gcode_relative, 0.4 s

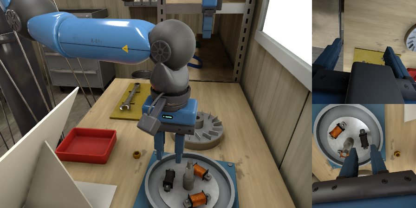R 531 -373 117, 0 0 -100, -100 8 0, 28. L 616 165 254, 0 0 -100, 0 -100 0, 94. Base. Camera 562 -695 424, -15 85 -50, 99 16 -2

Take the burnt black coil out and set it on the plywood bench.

T1 G91 G1 X-0.7 Y0.1 Z-14.5
